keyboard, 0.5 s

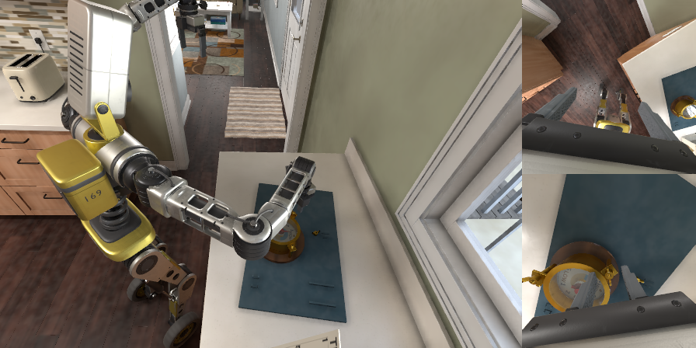R 160 748 597, 0 100 0, 85 0 52, 44. L -237 381 1070, 0 100 0, 74 0 -67, 110. Base. Camera 846, 4 69 72, 100 -6 0

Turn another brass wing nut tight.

R> e11 x37
